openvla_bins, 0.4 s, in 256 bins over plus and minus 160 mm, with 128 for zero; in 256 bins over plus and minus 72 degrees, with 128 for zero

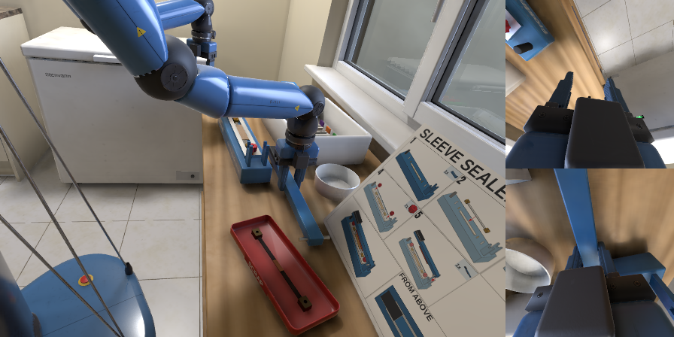R 94 41 777, -12 83 55, -97 1 -22, 32. L -187 -331 1077, -11 83 55, -88 -34 33, 60. Base. Camera 1255, 11 -83 -54

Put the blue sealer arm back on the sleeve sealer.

131 104 113 128 128 128 0 128 128 128 128 128 128 163 128 128 128
